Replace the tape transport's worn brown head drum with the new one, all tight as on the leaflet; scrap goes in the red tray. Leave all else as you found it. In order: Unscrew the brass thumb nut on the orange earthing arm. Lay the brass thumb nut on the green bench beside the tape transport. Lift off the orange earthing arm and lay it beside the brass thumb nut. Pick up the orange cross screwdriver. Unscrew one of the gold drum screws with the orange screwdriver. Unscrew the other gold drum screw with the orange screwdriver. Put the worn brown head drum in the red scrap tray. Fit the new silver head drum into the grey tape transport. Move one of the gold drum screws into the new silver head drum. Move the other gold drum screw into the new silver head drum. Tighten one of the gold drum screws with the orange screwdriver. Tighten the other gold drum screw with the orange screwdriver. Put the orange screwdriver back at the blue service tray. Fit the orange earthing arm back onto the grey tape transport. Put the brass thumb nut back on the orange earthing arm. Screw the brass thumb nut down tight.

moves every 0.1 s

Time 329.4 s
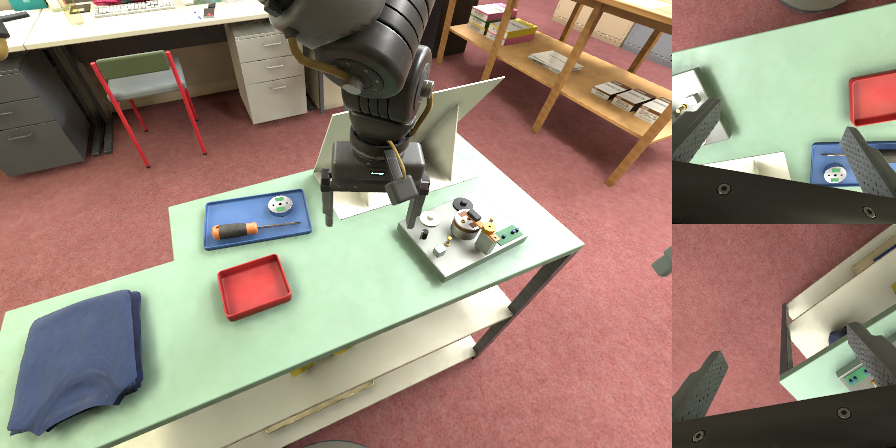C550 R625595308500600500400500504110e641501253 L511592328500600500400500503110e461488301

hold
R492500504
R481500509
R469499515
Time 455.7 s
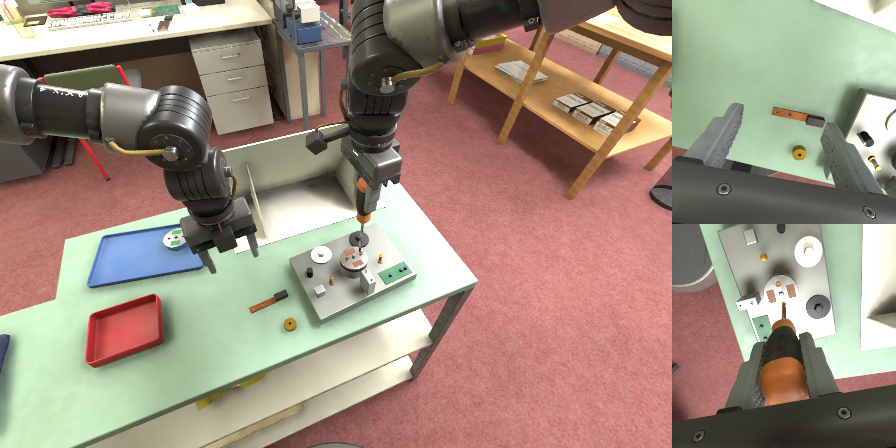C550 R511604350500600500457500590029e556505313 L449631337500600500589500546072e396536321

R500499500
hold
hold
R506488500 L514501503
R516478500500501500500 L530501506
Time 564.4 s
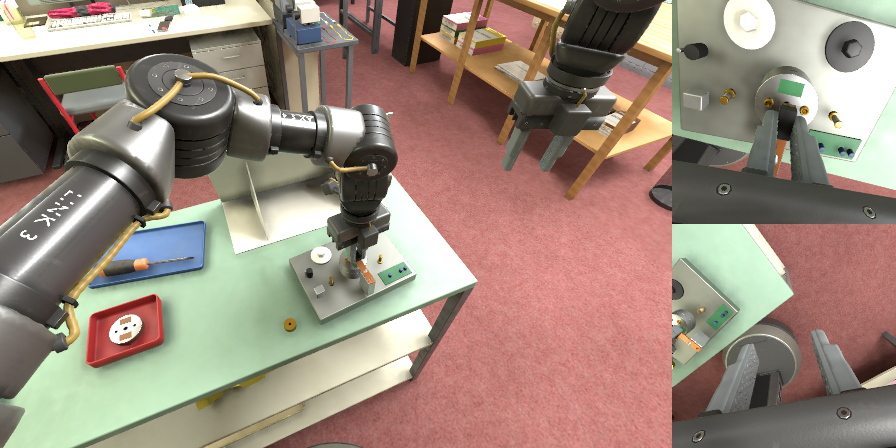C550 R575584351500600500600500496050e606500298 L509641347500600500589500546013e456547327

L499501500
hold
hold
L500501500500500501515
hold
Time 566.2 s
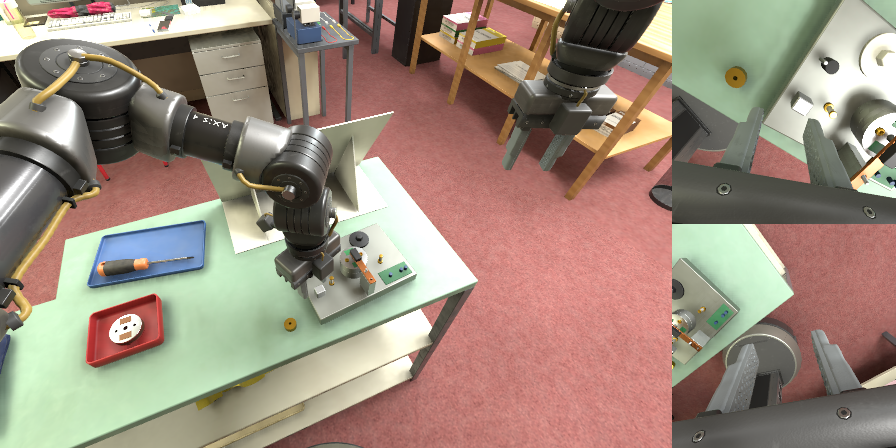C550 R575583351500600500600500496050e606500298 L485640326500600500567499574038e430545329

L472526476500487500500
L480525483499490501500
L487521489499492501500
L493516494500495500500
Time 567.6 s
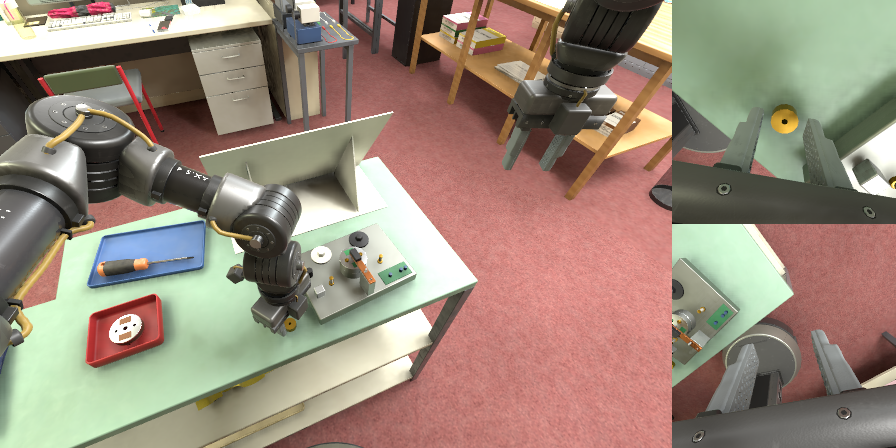C550 R575583351500600500600500496050e606500298 L474658318500600500552500585038e422559328

L500509499
L500505500500500500462
hold
hold
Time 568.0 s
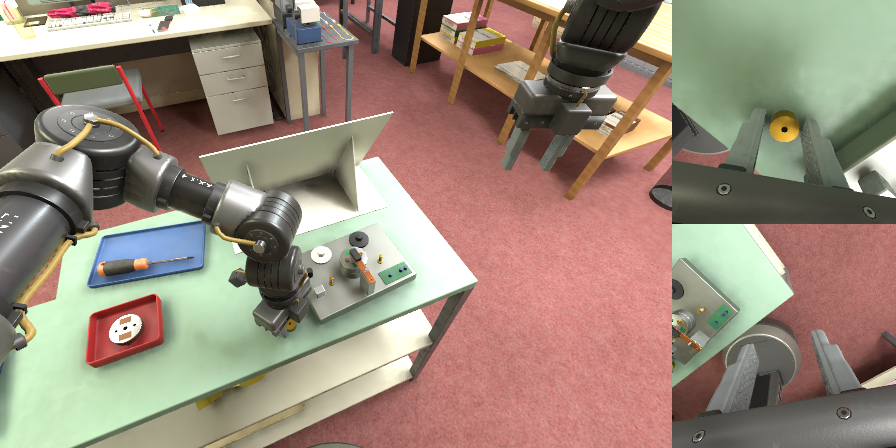C550 R575583351500600500600500496050e606500298 L474660318500600500552500585027e423561328

hold
L500498500500499500500
L501485500500492500500
L504471501500483500500
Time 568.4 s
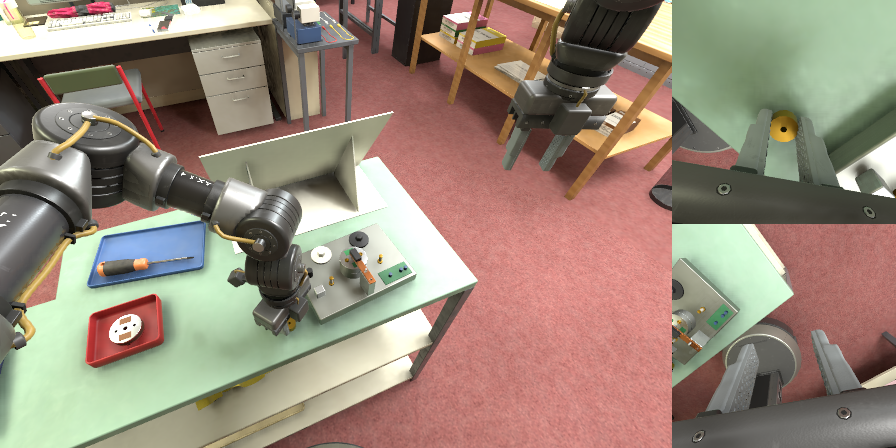C550 R575583351500600500600500496050e606500298 L474658318500600500548500588023e422560328

L512460506500471500500
Re500500500 L523456512500459500500e519460502
L536462518500453500500e532461502
L547471523500451500500e541472500
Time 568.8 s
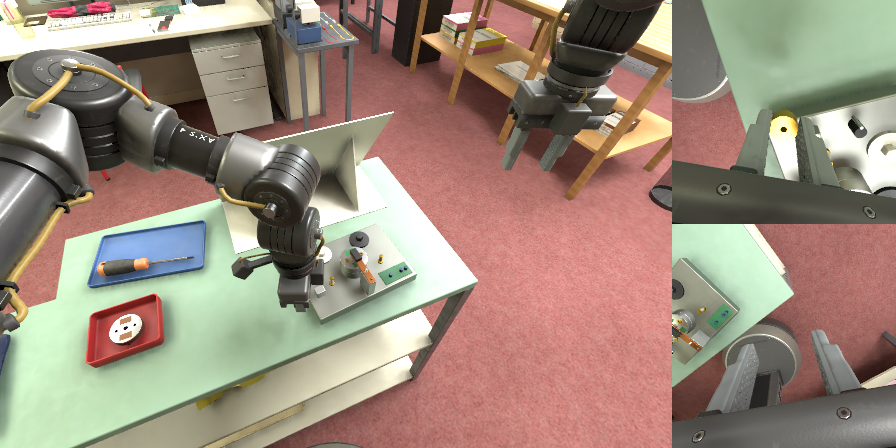C550 R575583351500600500600500496050e606500298 L484640323500600500493500600023e430545329

L551479526500452500500e548483497
L550482526500453500500e547490495
L544487523500458500500e543492493
L538492519500464499500e536494493
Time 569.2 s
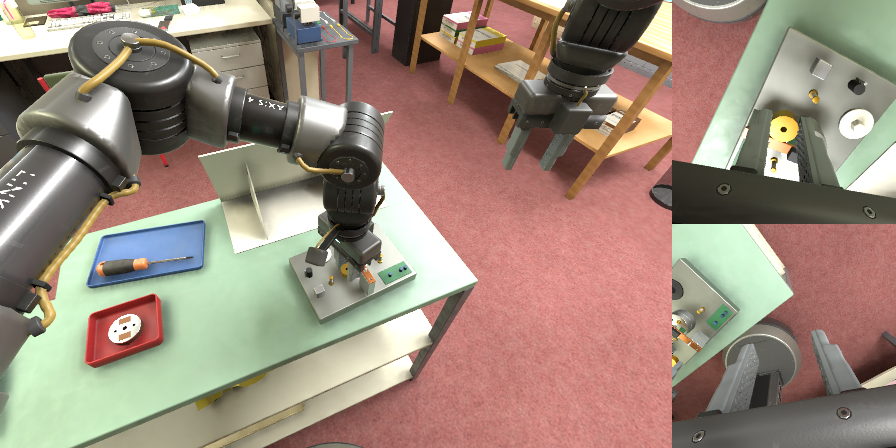C550 R575583351500600500600500496050e606500298 L505632333499600499430500572023e450539327

L526502513501473499500e526505495
L513512507501481500500e514513498
L504513503501490500500e507510499
L501507501e502505500
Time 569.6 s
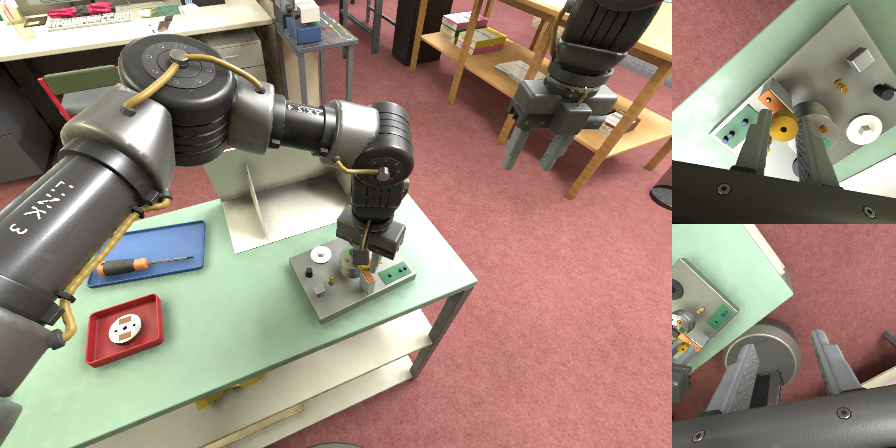C550 R575583351500600500600500496050e606500298 L513635337500600500412500547023e458542326

L500502500
hold
hold
hold
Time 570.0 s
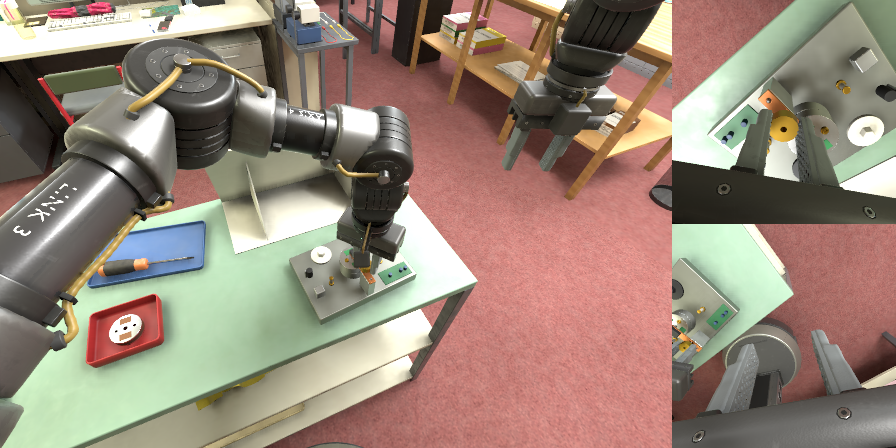C550 R575584351500600500600500496050e606500298 L513636338500600500412500547023e458543326

hold
hold
L500504499
L500508499
L500507499
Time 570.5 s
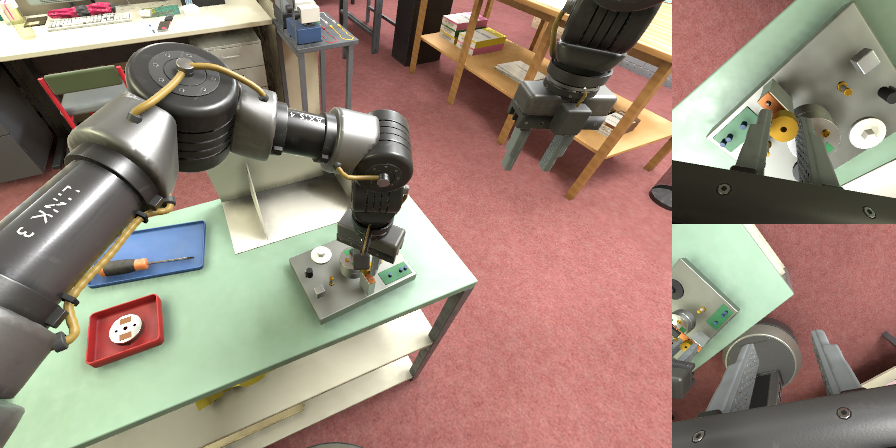C550 R575584351500600500600500496050e606500298 L513638337500600500412500547023e459544326

hold
L499501500
L499501500
hold
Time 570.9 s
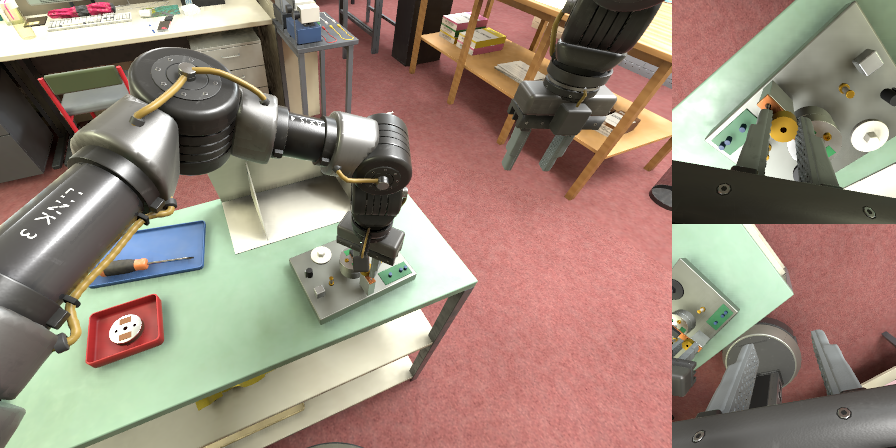C550 R575584351500600500600500496050e606500298 L513639337500600500412500547023e459545326

hold
L499501500500525500500
L499501500500550500500e504488498
L500501500500559500500
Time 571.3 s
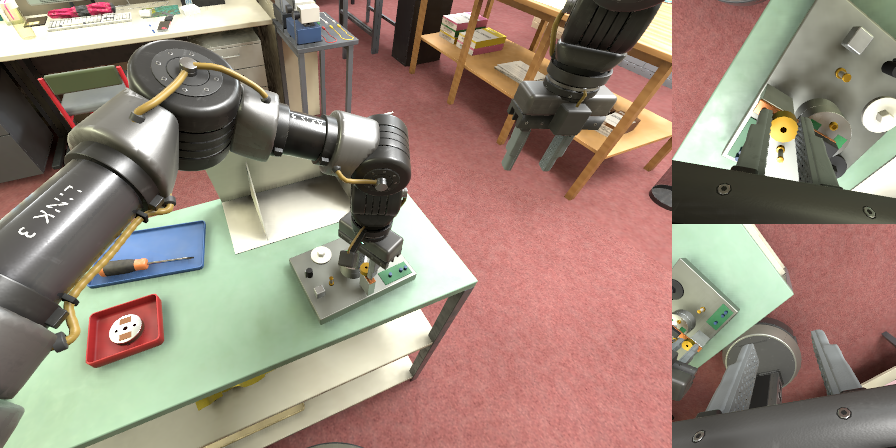C550 R575584351500600500600500496050e606500298 L513639338500600500435500576023e459542326

L500501500500558500500e507484496
L500501500500559500500
L500501499500559500500e504494498
L500501499500559500500e501501500
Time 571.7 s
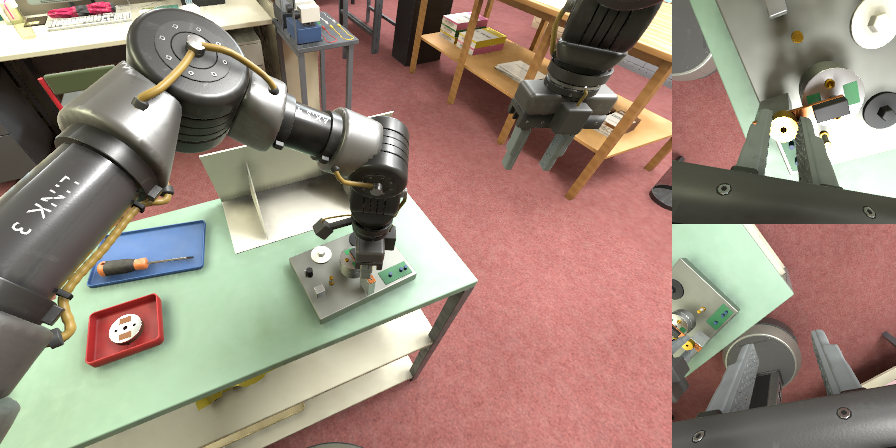C550 R575583351500600500600500496050e606500298 L513639338500600500518500598023e462537324

L500501499500559500500
L500501498500559500500e502498499
L500501498500558500500e499504501
L500501498500559500500e499504501
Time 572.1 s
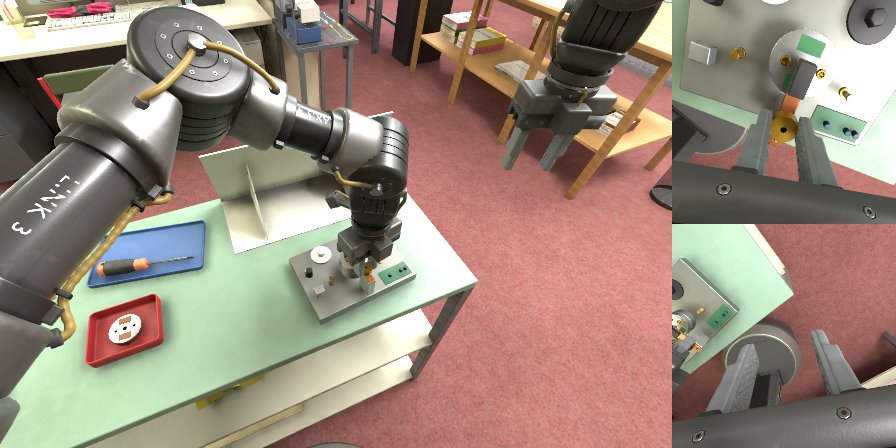C550 R575583351500600500600500496050e606500298 L513639338500600500588500547023e462536324

L499501497500560500500e500500500
L499501497500559500500e500501500
L499501497500558500500e501502500
L498501497500559500500e501501500
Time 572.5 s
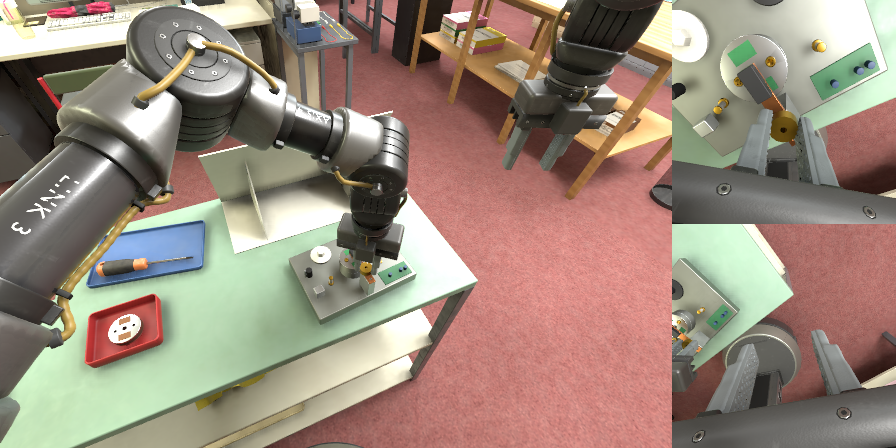C550 R575583351500600500600500496050e606500298 L513639338500600500592500461023e462536324

R499499500 L497501497500559501500e501501500
L497501498500559501500e498502501
L497501498500559501500e500500500
L496501498500558501500e500500500
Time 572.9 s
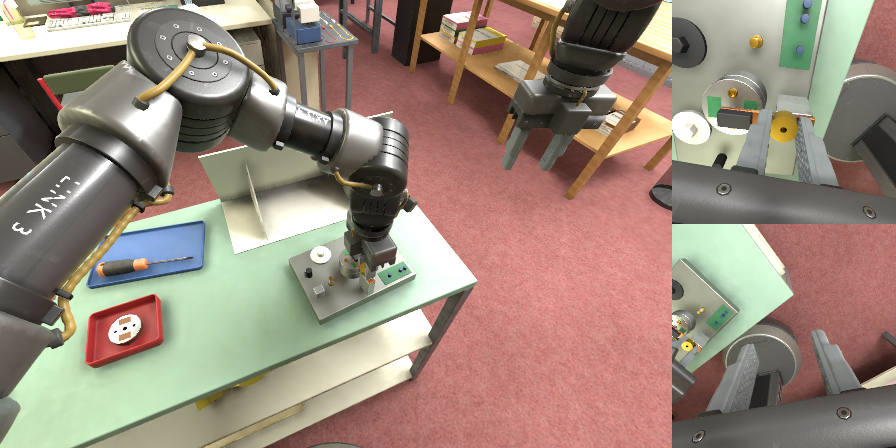C550 R575584351500600500600500496050e605500298 L513639338501600500526500404023e462536324

L496501498500559501500e500501500
L496501499500559501500e500501500
L496501499500558501500e500500500
L496501500500558501500e500500500
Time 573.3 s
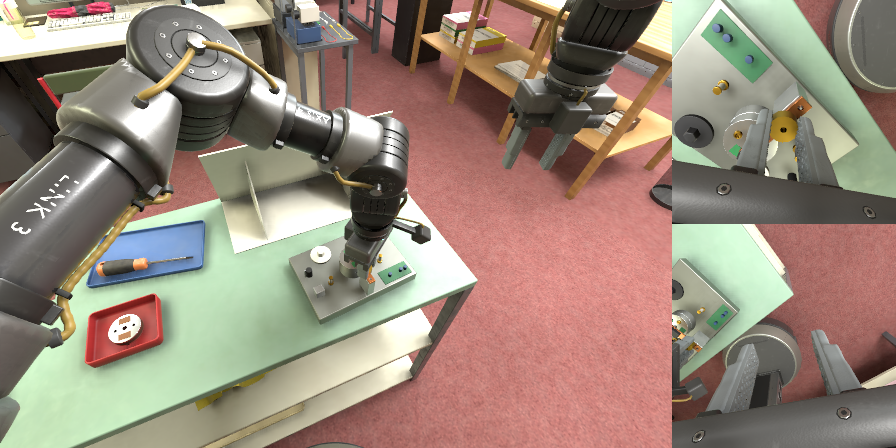C550 R575583351500600500600500496050e605500298 L513639337501600500441500419023e462536324

L497501500500555501500e502497499
L497501500501535501500
R499500500
hold
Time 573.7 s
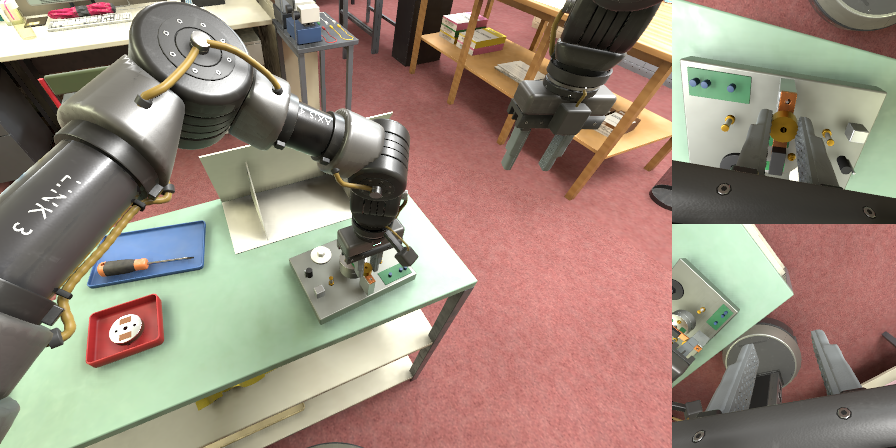C550 R575584351500600500600500496050e605500298 L513639337500600500408500460023e463535323

L498501500500500500500
hold
hold
L498501500500499501510
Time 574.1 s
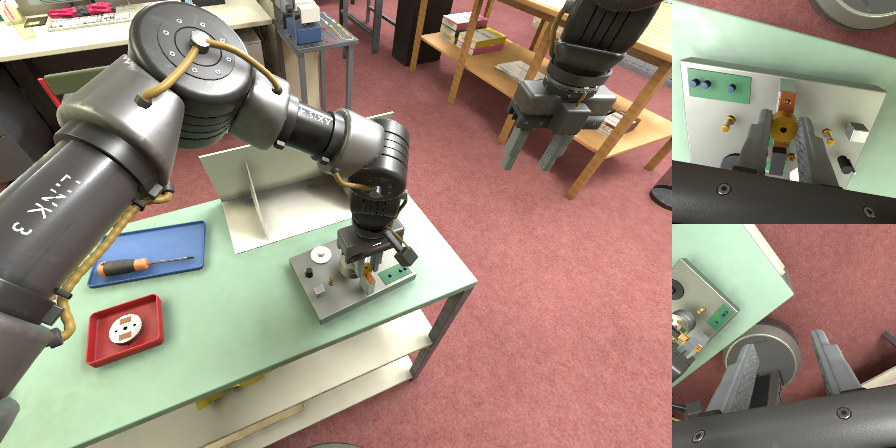C550 R575584351500600500600500496050e606500298 L513639337500600500408500461023e463535323

L498501500500499501508
L498501500500499500500
hold
hold
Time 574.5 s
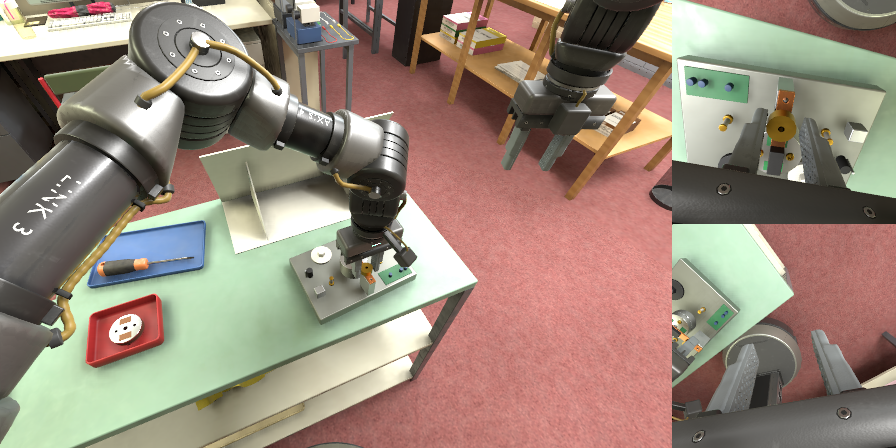C550 R575584351500600500600500496050e606500298 L513639337500600500408500460031e463535323

L500496500
L500493500500496500500
L500494501500475500500
L500498500500453500500
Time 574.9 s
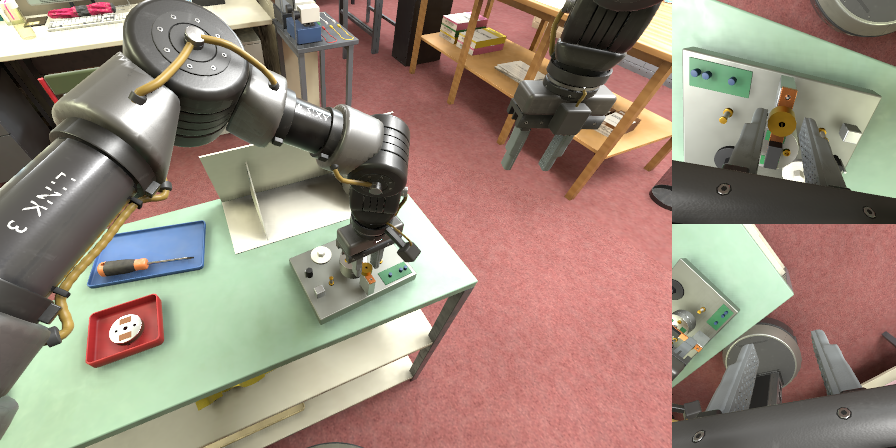C550 R575584351500600500600500496050e606500298 L513637338500600500416500446031e462535324

R500500500 L499500500500443500500
L499501500500442500500
L500500500500441500500
L500500500500441500500
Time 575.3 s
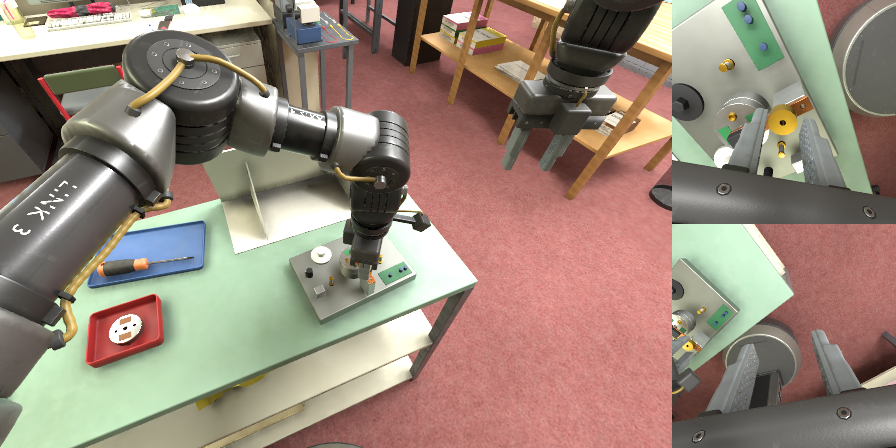C550 R575584351500600500600500496050e606500298 L513637337500600500488500401031e459542326

L500500500500441500500e498508501
L500500500500440500500e500504500
L500500499500441500500e500501500
L500500499500442500500e500503500
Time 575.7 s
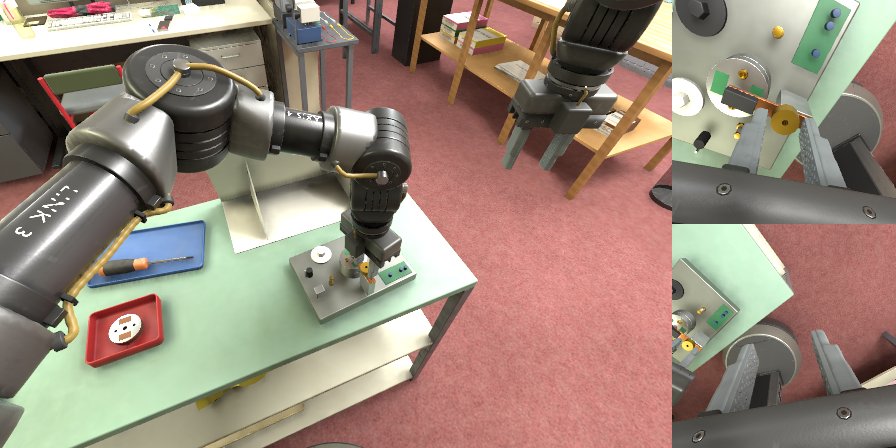C550 R575583351500600500600500496050e606500298 L513637337500600500570500429031e458544326

L500500500500441500500e500501500
L500500500500441500500e502496499
L500500500500442500500
L500500500500441500500e500499500
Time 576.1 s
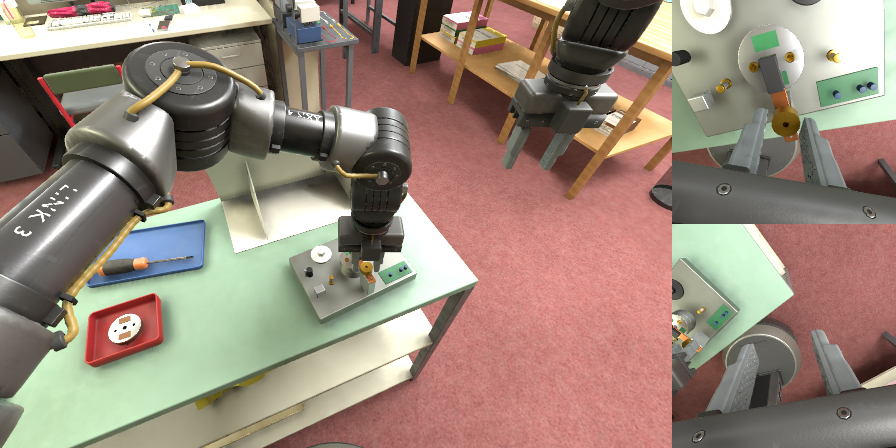C550 R575583351500600500600500496050e606500298 L513637337500600500599500510031e458545326

L500500500500441500500
L500499500500441500500e500501500
L500500500499441500500e502495499
L500499500500441500500
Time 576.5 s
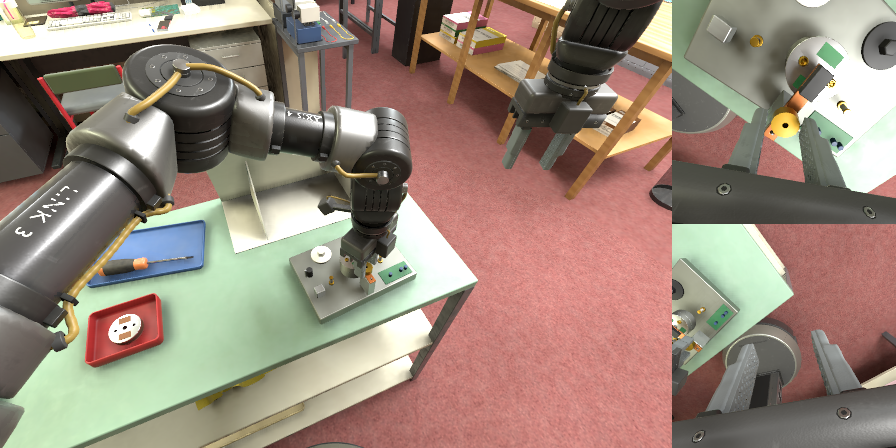C550 R575583351500600500600500496050e606500298 L513637338500600500554500584031e458544326

L500500499500441500500e500500500
L499501500500441500500e500498500
L499500500500441500500e500500500
L500500499499441500500e500499500
